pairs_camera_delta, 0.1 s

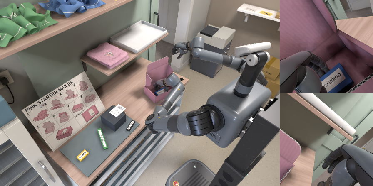R 267 -277 1465, -15 55 82, -56 -73 39, 31, tips 17 23 124, 26 70 125, 6 70 125, -15 70 121. L 164 -17 1508, -2 72 70, 55 59 -59, 51, tips 16 -10 124, 26 -78 125, 6 -78 125, -15 -77 121. Base. Camera 1933, 0 -71 -71

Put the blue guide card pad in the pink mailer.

R: position x=+0 y=+0 z=+0 rotation rx=+0.1 ry=-0.1 rz=-0.1 thumb thumb_x=+0 thumb_y=+0 thumb_z=+0 index index_x=+0 index_y=+0 index_z=+1 middle middle_x=+0 middle_y=+0 middle_z=+0 ring ring_x=+0 ring_y=+0 ring_z=+0 | L: position x=-1 y=+4 z=+3 rotation rx=+0.2 ry=+0.0 rz=-0.1 grip=-15 thumb thumb_x=+1 thumb_y=-14 thumb_z=-1 index index_x=+0 index_y=+7 index_z=-1 middle middle_x=+0 middle_y=+4 middle_z=-1 ring ring_x=+0 ring_y=+2 ring_z=+0
